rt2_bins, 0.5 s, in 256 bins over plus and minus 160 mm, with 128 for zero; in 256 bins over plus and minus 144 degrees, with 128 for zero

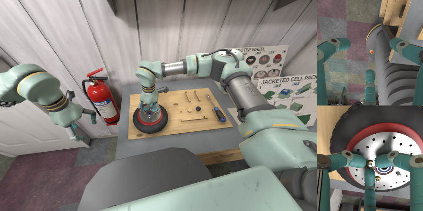R 491 -58 75, 0 -1 -100, -93 37 0, 16, tips 0 -16 133, 14 9 133, -14 8 133. L 393 241 149, 1 0 -100, 54 -84 0, 70, tips 0 43 147, 37 -21 147, -37 -21 147. Base. Head -13 49. Camera 102 -15 564, 63 -14 -76, -22 -98 0

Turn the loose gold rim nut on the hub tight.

0 128 128 128 128 128 143 227 128 128 128 128 127 128 128 128 128 128 128 128 128 128 128 130 128 128 128 128 128 128 128 128 128 128 128 128 128 128
